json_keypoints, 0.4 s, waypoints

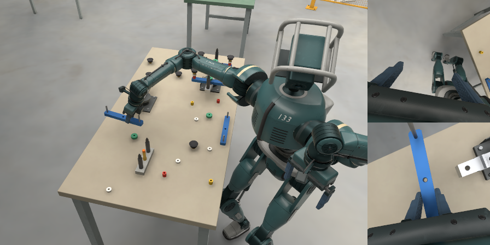R 498 -507 110, 20 -28 -94, -81 -58 0, 28. L 289 300 344, 0 0 -100, 0 -100 0, 110. Base. Camera 858 547 1065, -40 -63 -67, -85 53 1
{"right": {"points": [473.5, -473.5, 222.3, 517.6, -493.5, 109.9, 478.6, -521.2, 109.7]}, "left": {"points": [289.5, 299.9, 463.6, 289.4, 234.8, 343.6, 289.4, 364.8, 343.5]}, "base": [0.0, 0.0, 0.000]}

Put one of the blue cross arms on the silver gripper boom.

{"right": {"points": [372.0, -562.8, 260.7, 407.7, -586.8, 148.2, 392.6, -600.5, 148.2]}, "left": {"points": [289.1, 300.0, 463.6, 289.2, 234.9, 343.7, 289.1, 364.9, 343.6]}, "base": [-0.1, 0.0, 0.000]}
